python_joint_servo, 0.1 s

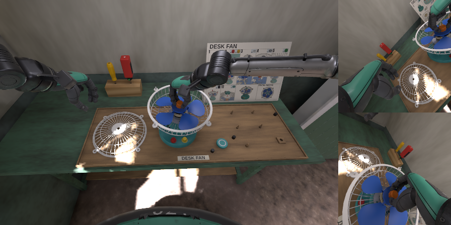R joints 96 43 -108 111 66 -43 37, 466 -38 1029, 0 0 -100, 74 67 0, 17, tips 13 30 124, 24 60 125, 4 64 125, -10 43 56, -22 42 51. L joints 66 86 -66 133 64 -60 40, 409 254 1090, 0 0 -100, -98 22 0, 23, tips 15 -28 124, 24 -66 125, 7 -65 126, -10 -40 66, -21 -39 60. Torso joints 373. Base. Head 0 49. Camera 87 0 1427, 64 0 -77, 0 -100 0
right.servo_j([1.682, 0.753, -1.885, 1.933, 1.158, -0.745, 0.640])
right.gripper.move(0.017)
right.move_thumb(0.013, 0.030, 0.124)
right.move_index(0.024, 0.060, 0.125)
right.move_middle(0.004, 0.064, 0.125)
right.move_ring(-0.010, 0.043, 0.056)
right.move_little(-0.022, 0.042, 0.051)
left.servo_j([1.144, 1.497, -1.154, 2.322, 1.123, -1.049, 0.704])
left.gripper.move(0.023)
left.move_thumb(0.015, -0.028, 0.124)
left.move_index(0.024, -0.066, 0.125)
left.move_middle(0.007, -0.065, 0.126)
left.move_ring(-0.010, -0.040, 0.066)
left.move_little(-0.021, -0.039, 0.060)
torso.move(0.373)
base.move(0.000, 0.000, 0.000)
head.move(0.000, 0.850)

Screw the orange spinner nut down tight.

right.servo_j([1.680, 0.753, -1.884, 1.929, 1.159, -0.743, 0.637])
right.gripper.move(0.002)
right.move_thumb(0.023, 0.064, 0.109)
right.move_index(0.021, 0.046, 0.119)
right.move_middle(0.005, 0.045, 0.116)
right.move_ring(-0.010, 0.044, 0.055)
left.servo_j([1.144, 1.494, -1.154, 2.321, 1.122, -1.051, 0.705])
left.gripper.move(0.022)
left.move_middle(0.007, -0.065, 0.125)
left.move_ring(-0.010, -0.041, 0.066)
left.move_little(-0.021, -0.039, 0.059)
